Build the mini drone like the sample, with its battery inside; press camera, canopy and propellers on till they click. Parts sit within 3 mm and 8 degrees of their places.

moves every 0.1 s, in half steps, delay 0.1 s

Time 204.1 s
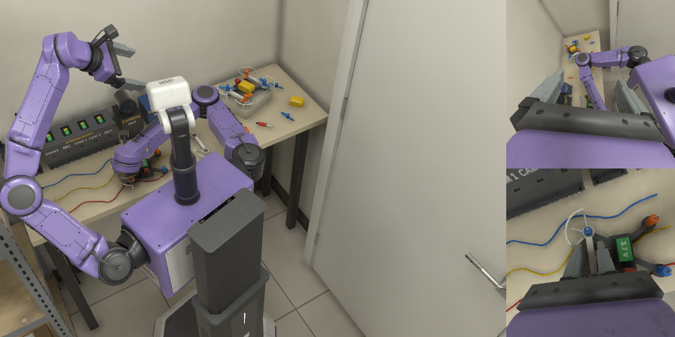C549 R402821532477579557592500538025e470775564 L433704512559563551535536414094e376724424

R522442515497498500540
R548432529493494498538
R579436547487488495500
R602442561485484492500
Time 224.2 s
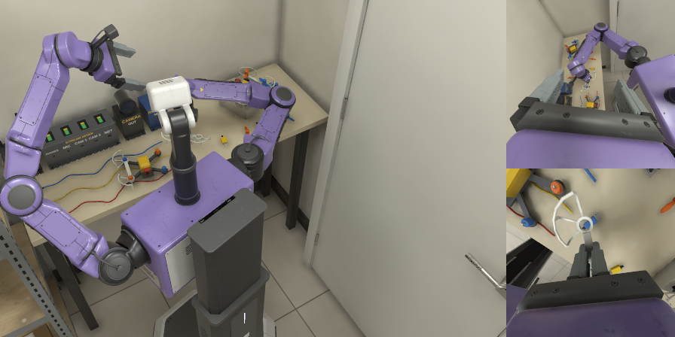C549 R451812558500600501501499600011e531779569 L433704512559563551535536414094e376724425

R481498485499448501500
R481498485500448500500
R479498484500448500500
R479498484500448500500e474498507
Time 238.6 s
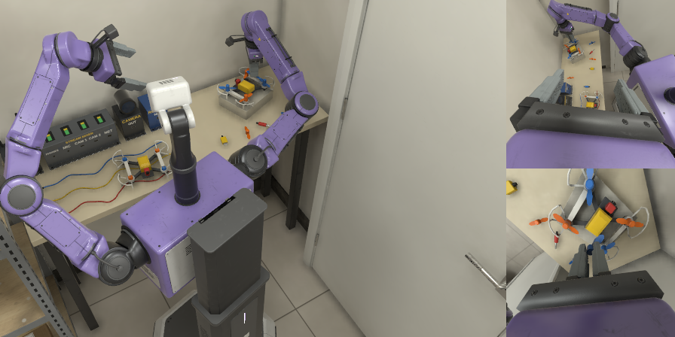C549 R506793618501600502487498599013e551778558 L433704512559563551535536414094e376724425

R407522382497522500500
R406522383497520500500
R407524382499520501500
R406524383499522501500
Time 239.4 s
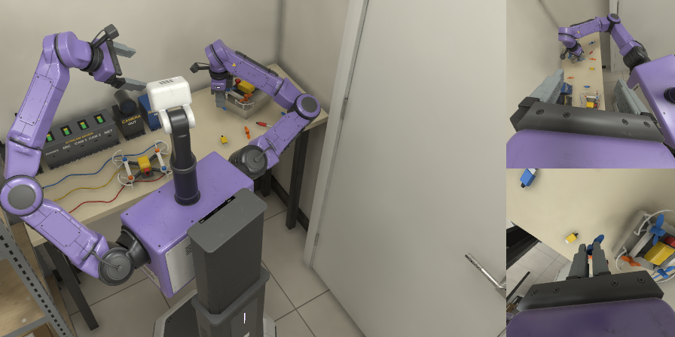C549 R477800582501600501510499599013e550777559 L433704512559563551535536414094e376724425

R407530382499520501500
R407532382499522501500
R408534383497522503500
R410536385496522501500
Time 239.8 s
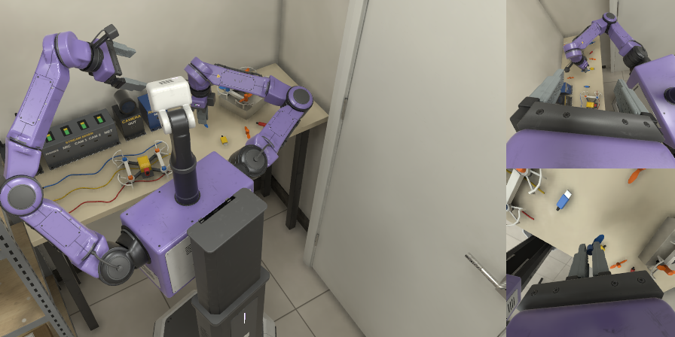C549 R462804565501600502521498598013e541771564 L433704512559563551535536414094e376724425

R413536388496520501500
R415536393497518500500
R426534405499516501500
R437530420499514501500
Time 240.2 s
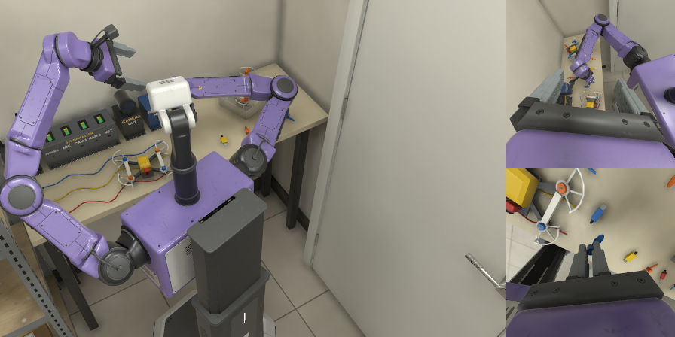C549 R449809548501600501532498595013e526766569 L433704512559563551535536414094e376724425

R454524439497512503500
R469518458
R483510475
R492504488499502501500
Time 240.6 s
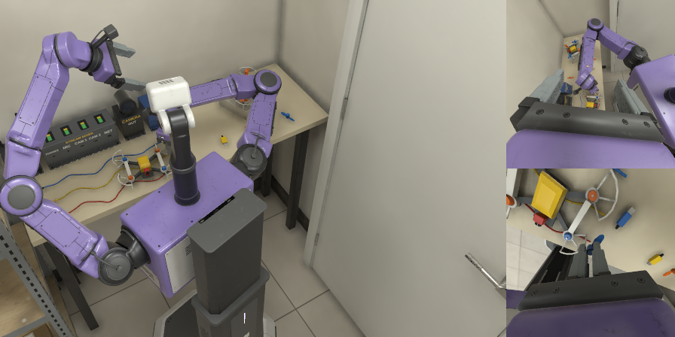C549 R441813539501600500537499593013e518765571 L433704512559563551535536414094e376724425

R497502494
hold
hold
hold
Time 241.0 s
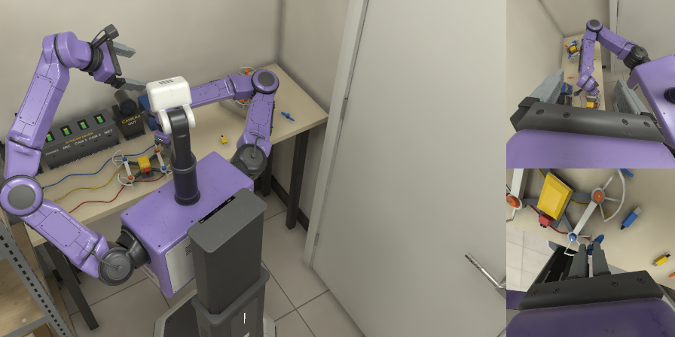C549 R441813538500600500538500593013e517765571 L433704512559563551535536414094e376724425

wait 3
R492502491
R482508481
R470514468
R465520462
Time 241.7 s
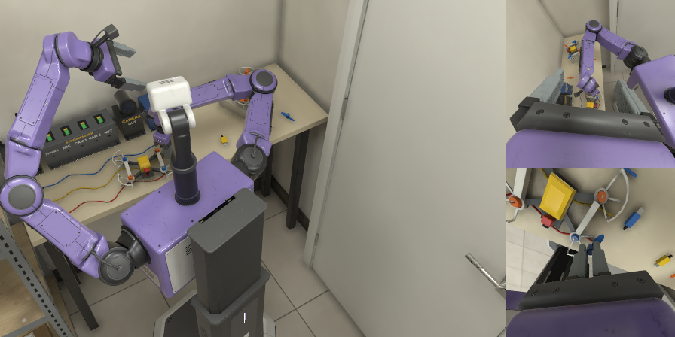C549 R439814535500600500538500593013e514764571 L433704512559563551535536414094e376724425

R467520465
R476516474
R486512485
R495510494
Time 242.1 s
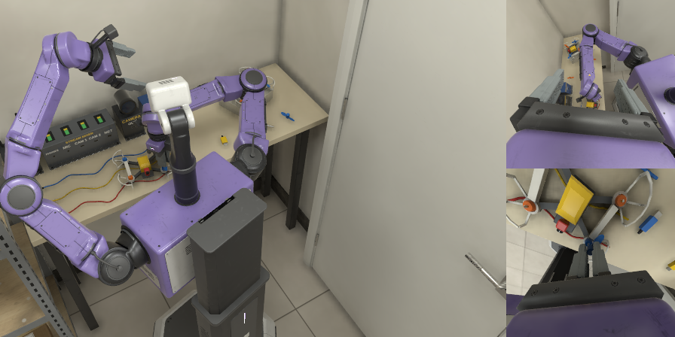C549 R434817531501600500538500593013e507764572 L433704512559563551535536414094e376724425

R499514499
R500518500
hold
hold
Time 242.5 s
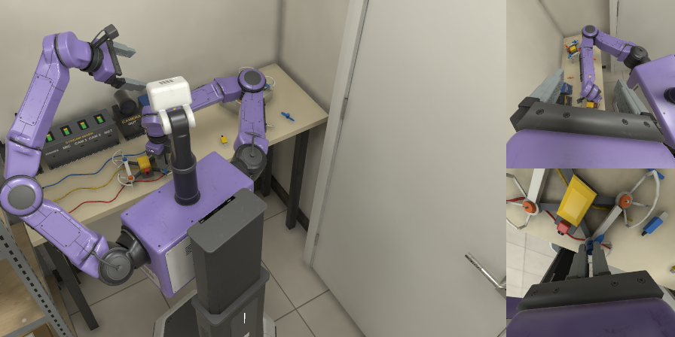C549 R434819531500600500538500593013e507765572 L433704512559563551535536414094e376724425

hold
R500508500
R500514500
R500518500
R500522500
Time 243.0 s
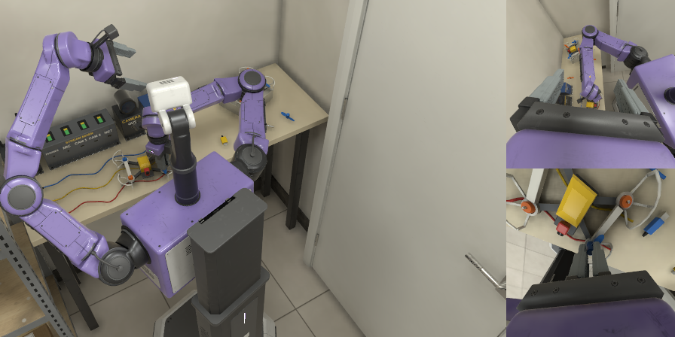C549 R434820530500600500538500593013e507765572 L433704511559563551535537414094e376724425

hold
hold
hold
hold
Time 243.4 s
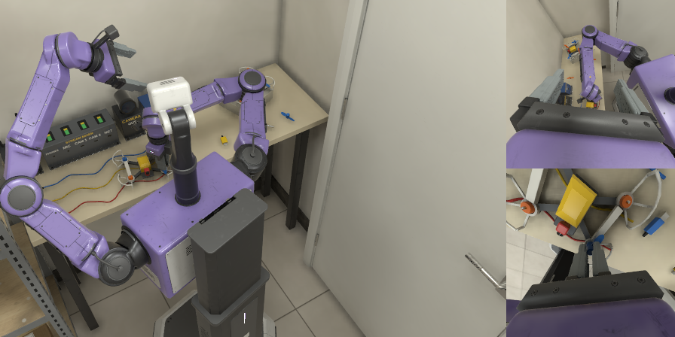C549 R434820531500600501538500592013e507765572 L433704511559563551535537414094e376724425

hold
R500510500
R500500500e499506501
R500498500
R500498500499500499515
hold
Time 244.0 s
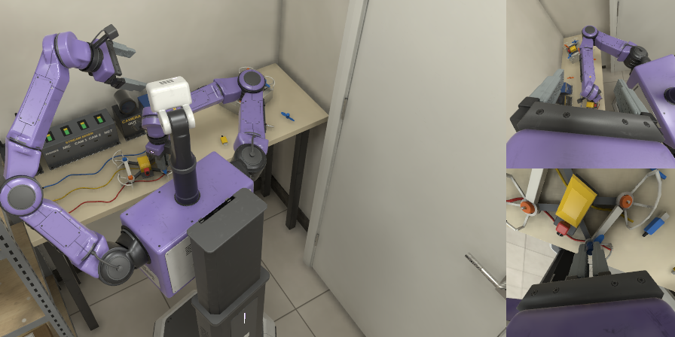C549 R434820531500600500538500593025e507766572 L433704512559563551535536414094e376724425

hold
hold
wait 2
R500486500
R500472503501500501532
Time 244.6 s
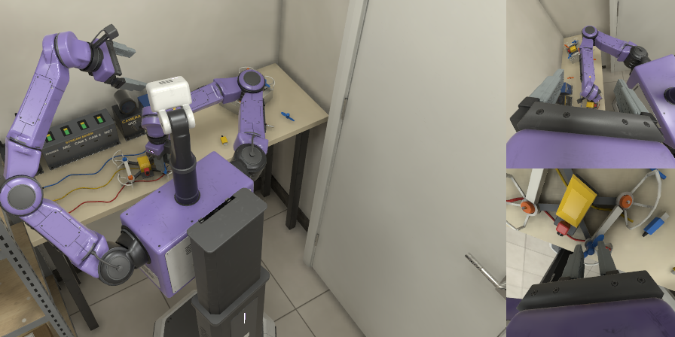C549 R434820531501600500538500593028e506766572 L433704512559563551535536414094e376724425

R502452517503504506500
R506440538505510509500
R508436574508520517500
R513438608513528523500
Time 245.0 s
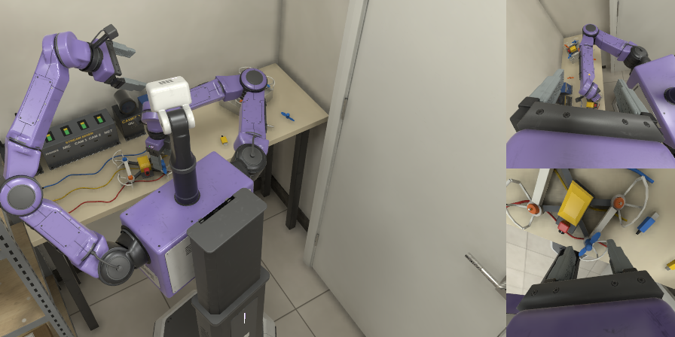C549 R434812534498600501540500591060e511763571 L433704512559563551535536414094e376724425

R515446631516532529500
R517454642520534531500
R518460647521536529500
R520464648524538529500
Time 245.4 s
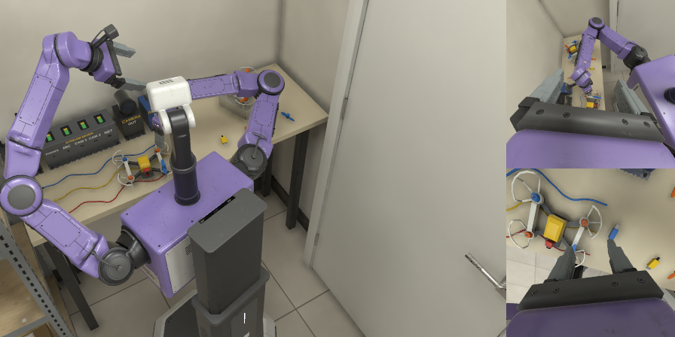C549 R436804554483598511555500583060e527765569 L433704512559563551535536414094e376724425

R520468648524538529500
R521470649526538528500
R521476649527536527500
R522480651530536524500
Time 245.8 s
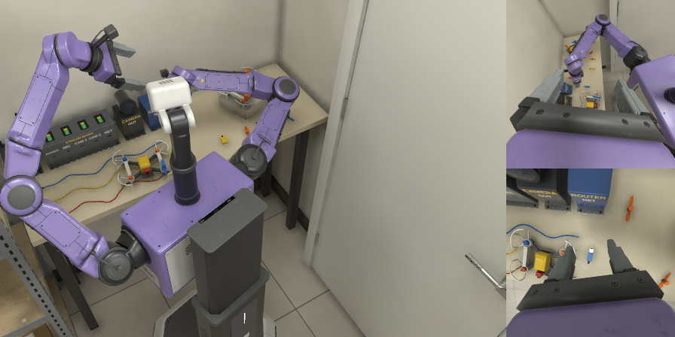C549 R440799577472592528571500570060e537770566 L433704512559563551535536414094e376724425

R522494648532536523500
R521510641530536521500
R517548610523528517500
R511582571515518511500
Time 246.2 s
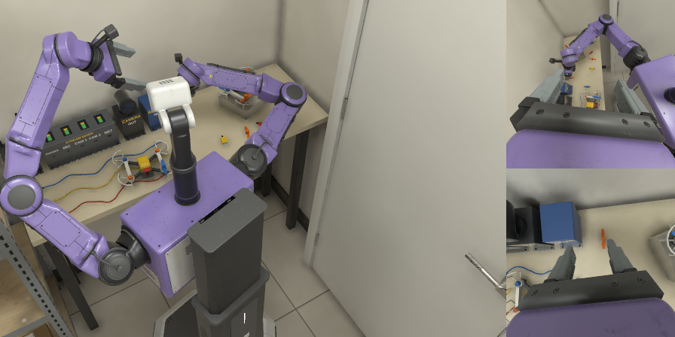C549 R443798600469582547584500555060e541774564 L433704512559563551535536414094e376724425

R506600536
R502596511
R500572503
R501550499
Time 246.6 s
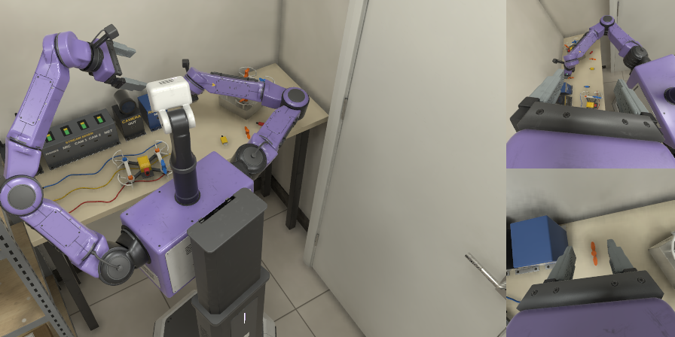C549 R444812606469579553586500550060e544777563 L433704512559563551535536414094e376724425

R500528497
hold
R499504499
hold
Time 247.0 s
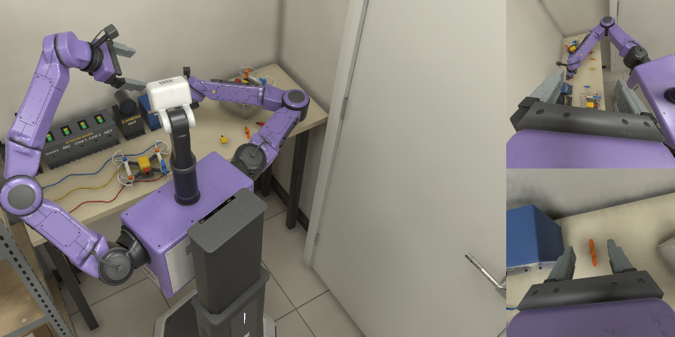C549 R444817606469579553586500550060e544778563 L433704512559563551535536414094e376724425

hold
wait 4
R498510504500500500470
R495522510
R494538511
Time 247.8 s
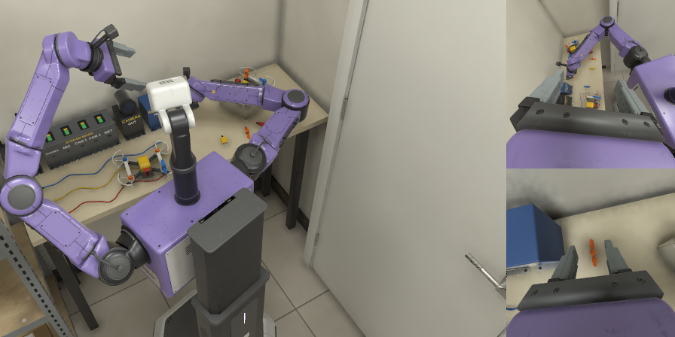C549 R444818607469579553586500550030e544778563 L433704512559563551535536414094e376724425

R495548510
R497546506
R500536503
hold
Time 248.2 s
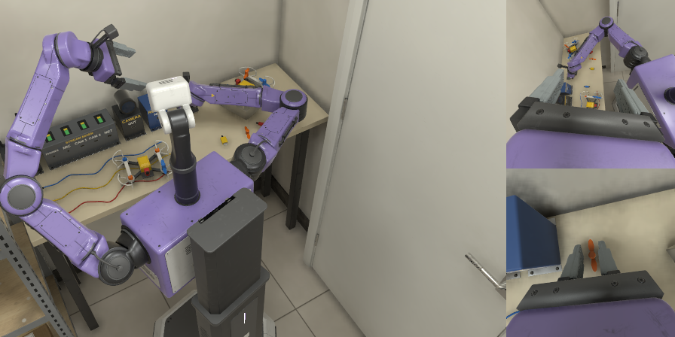C549 R443825608469579553586500550030e543779563 L433704512559563551535536414094e376724425

R500510500
hold
hold
hold
R500500500500500500470
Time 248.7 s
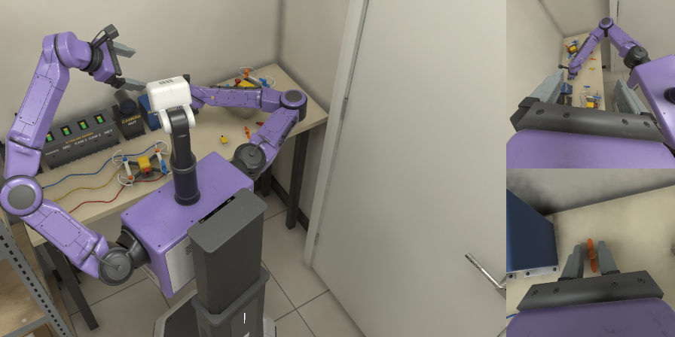C549 R443826608469579553586500550030e543779563 L433704512559563551535536414094e376724425

hold
hold
hold
hold
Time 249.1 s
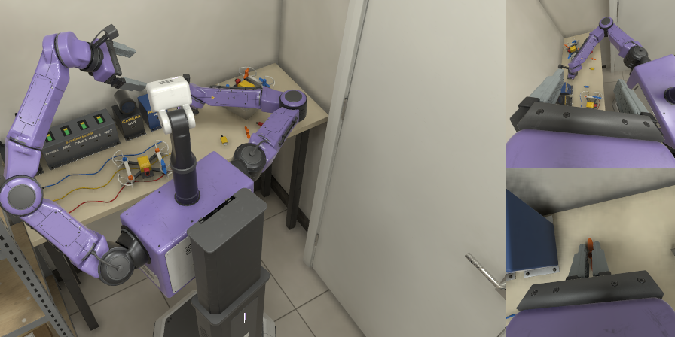C549 R443826608469579553586500550013e543779564 L433704512559563551535536414094e376724425

hold
R500484500
R502468496
R502448479500504500500
R505442452501506499500
R508444417501510499500
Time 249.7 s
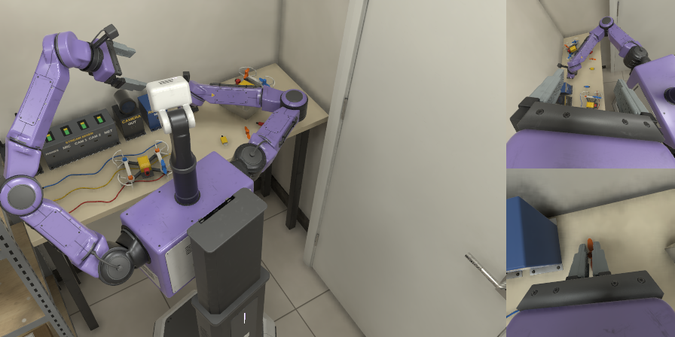C549 R444820606470579553587500549013e543778563 L433704512559563551535536414094e376724425

R509452386500514500500
R505460364500518500500e484490509
R500468356500520500500
R487474354499522499500
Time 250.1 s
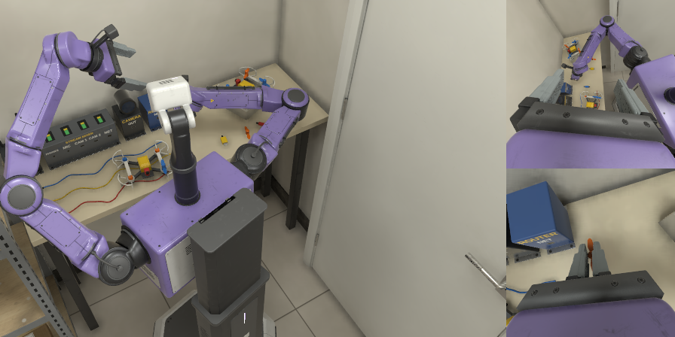C549 R445813587474579556591500542013e542776564 L433704512559563551535536414094e376724425

R470478356499524499500
R446482365499526499500
R424486377500526500500
R404494398500526500500
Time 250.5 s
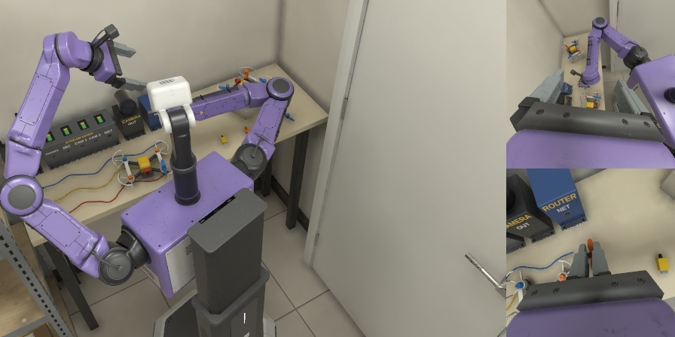C549 R438809565482579559596500529013e523767570 L433704512559563551535536414094e376724425

R393500419500524500500
R398506442500522500500
R411510460499518501500
R434512476499512501500
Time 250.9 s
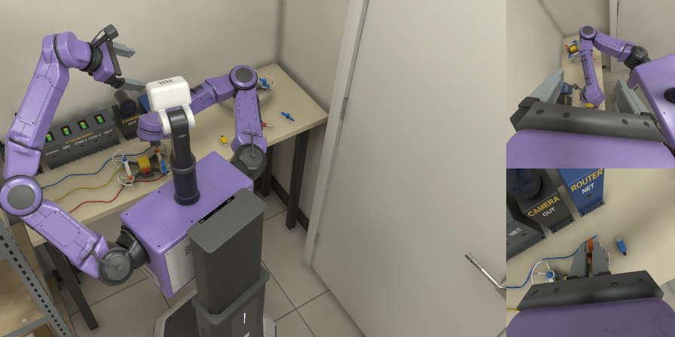C549 R422810554491579561599499516013e495760570 L433704512559563551535536414094e376724425

R455510487
hold
R489502497
hold
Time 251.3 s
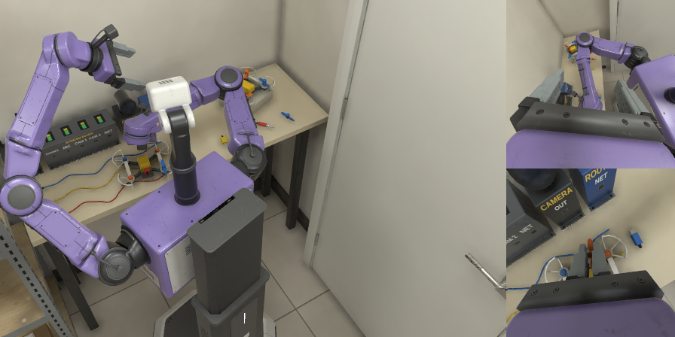C549 R416811553492579561599500514013e488760568 L433704512559563551535536414094e376724425

hold
R500500500
hold
R501500501500502500500
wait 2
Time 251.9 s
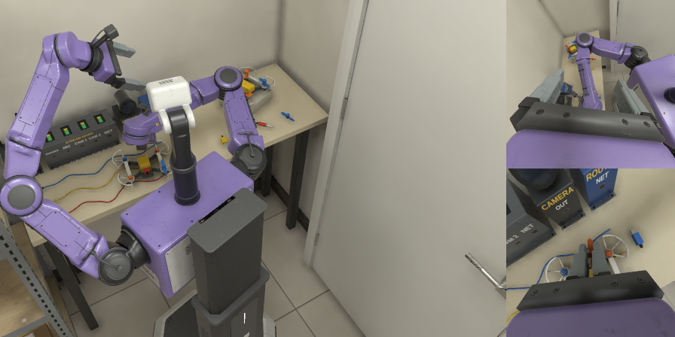C549 R416811553492579561599500513013e488760568 L433704512559563551535536414094e376724425

hold
R511504500
R525508504
R541516506
R548520508
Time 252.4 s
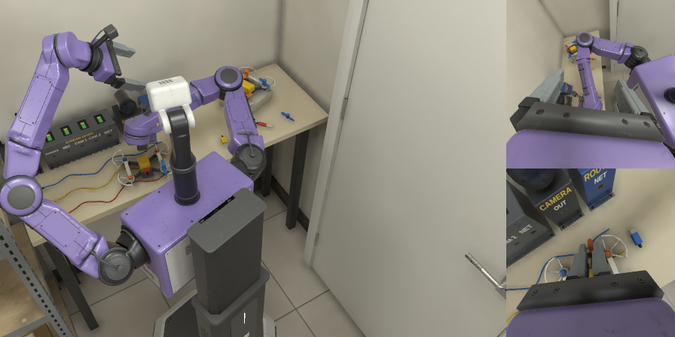C549 R418812553492579561599500513013e491761569 L433704512559563551535536414094e376724425

R544520506
R532516506
R518512502
R507512502
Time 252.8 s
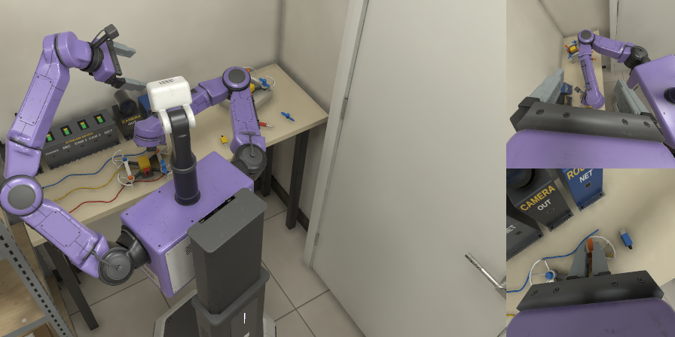C549 R425815554492579561599500513013e496762571 L433704512559563551535536414094e376724425

R503514500
R500518500
hold
hold
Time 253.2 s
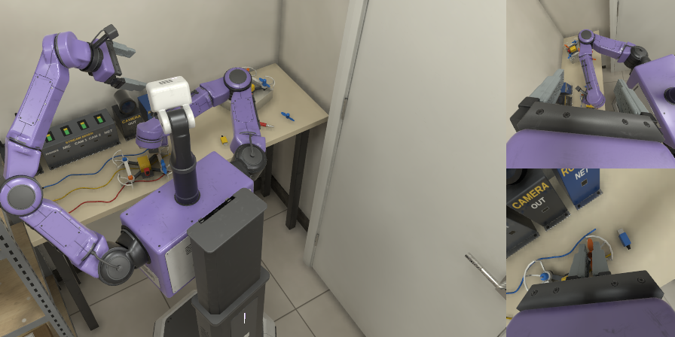C549 R425817554492579561599500513013e496763571 L433704512559563551535536414094e376724425

hold
R500508500
R500514500
R500518500
R500520500
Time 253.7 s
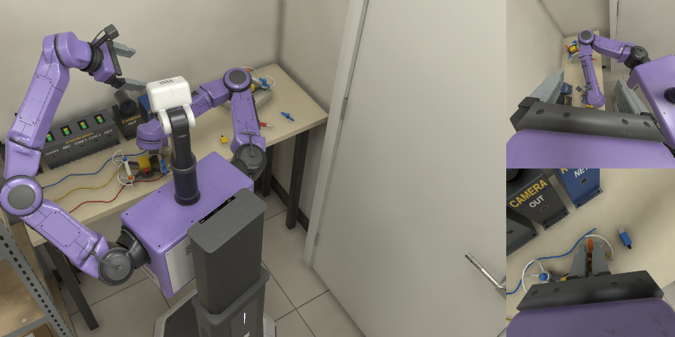C549 R425817554492579561599500513013e496763571 L433704511559563551535537414094e376724425

R500522500
hold
hold
R500510500
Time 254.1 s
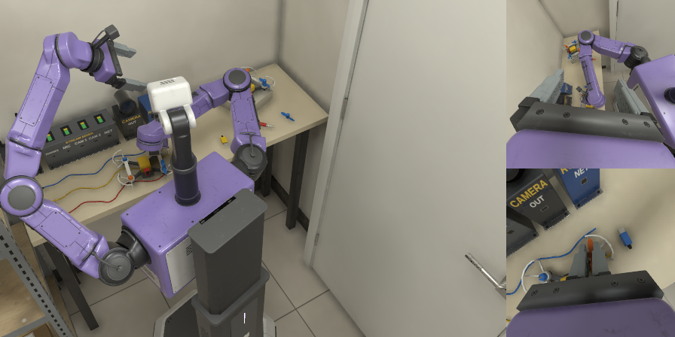C549 R425818554491578562599501513013e495763571 L433704511559563551535537414094e376724425

R500502500
R501500501
R500500500497498497515
R500498500499498499500
R500498500
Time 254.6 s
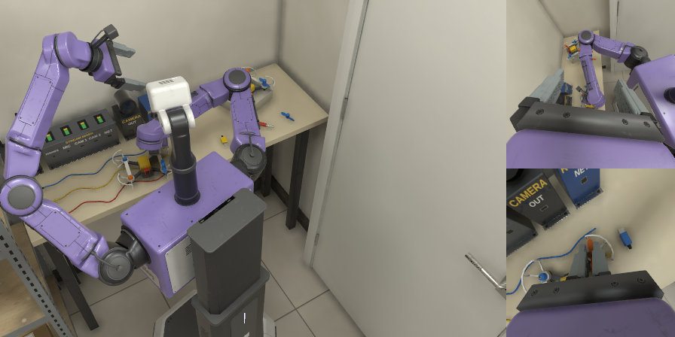C549 R425818554492579561599500513028e496763571 L433704512559563551535536414094e376724425

hold
hold
hold
R500486500
R503470503500502500532
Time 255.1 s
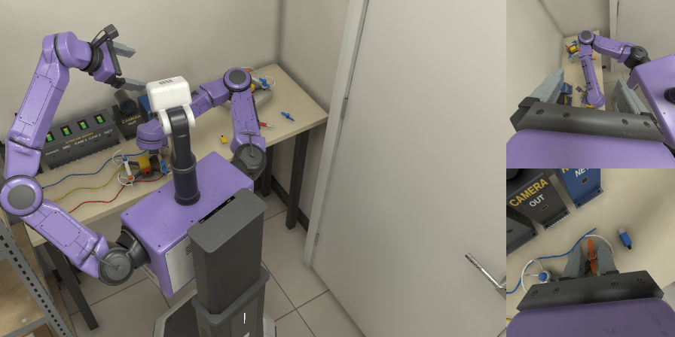C549 R425817554492579561599500514028e496763571 L433704512559563551535536414094e376724425

R515450511500504500500
R534440525500508500500
R563438548500514500500
R586442567501520501500
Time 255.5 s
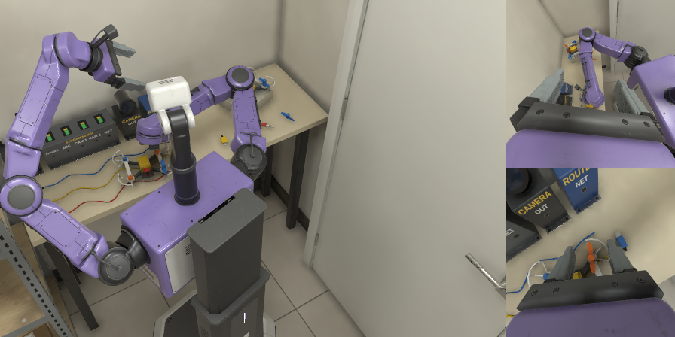C549 R428810556493579561599500512060e502759570 L433704512559563551535536414094e376724425

R606450579501524501500
R617458585500526500500
R621464587500526500500
R624470584501528499500
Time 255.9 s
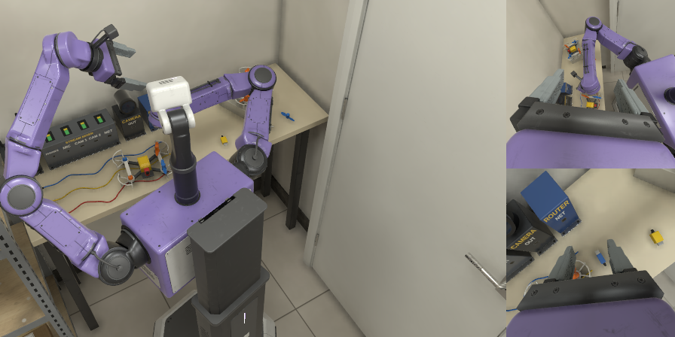C549 R444802568500579561600500499060e523760568 L433704512559563551535536414094e376724425

R627474582501528499500
R630478579501530499500
R633482576501530499500
R634486572501530499500
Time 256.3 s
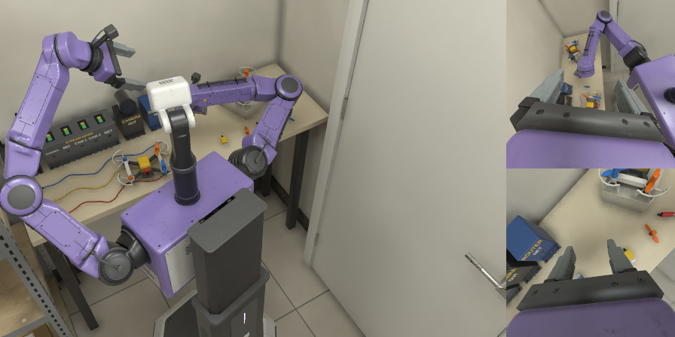C549 R464798581509579561599501484060e543769562 L433704512559563551535536414094e376724425

R632490563501528499500
R628494556501526499500
R628498550501528499500
R635502549501528499500
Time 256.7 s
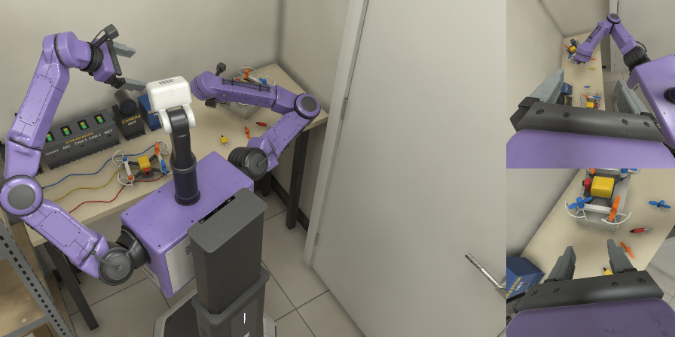C549 R485796591518578559596501470060e555784555 L433704512559563551535536414094e376724425

R644504547500530497500e570540422
R652506544500532497500e566524415
R653508539502532496500e563518412
R653512536503532497500e553522413
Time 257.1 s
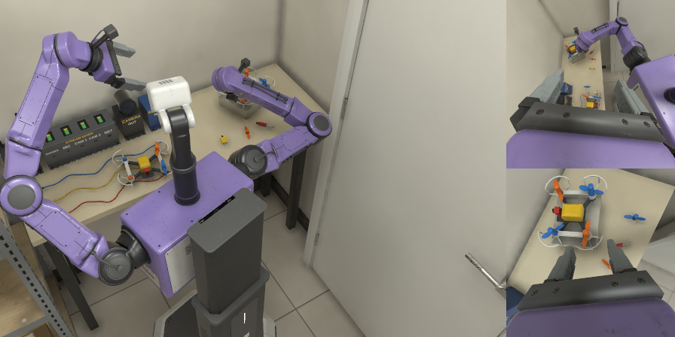C549 R507797599527579555590501456060e565790542 L433704512559563551535536414094e376724425

R650520530503530497500
R650528527501530499500
R636544521501526499500
R620562518501524499500
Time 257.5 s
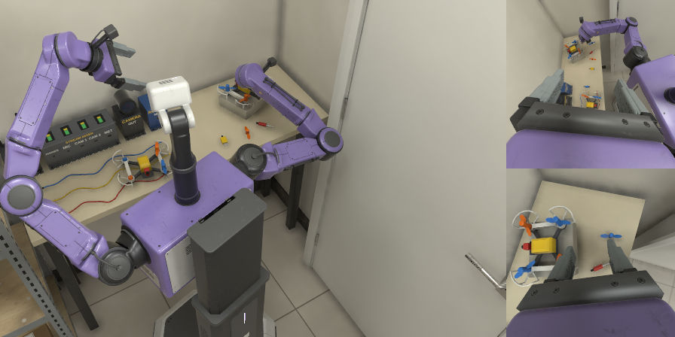C549 R530800603536578551581501442060e571796529 L433704512559563551535536414094e376724425

R586574511
R549580506500510497500
R521568502
R504552502
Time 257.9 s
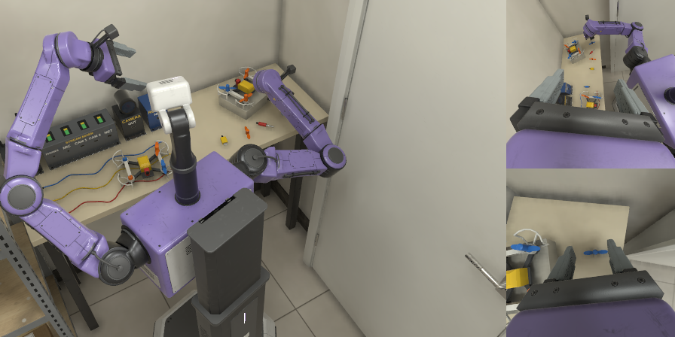C549 R544811605541578548576500435060e572804521 L433704512559563551535536414094e376724425

R500530500
R499516499
hold
hold
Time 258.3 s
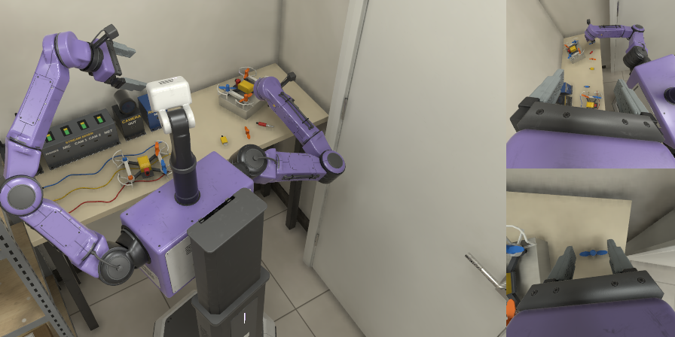C549 R544817605541578548576500435060e571806520 L433704512559563551535536414094e376724425

hold
hold
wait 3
R504510504501500501470
R505524509
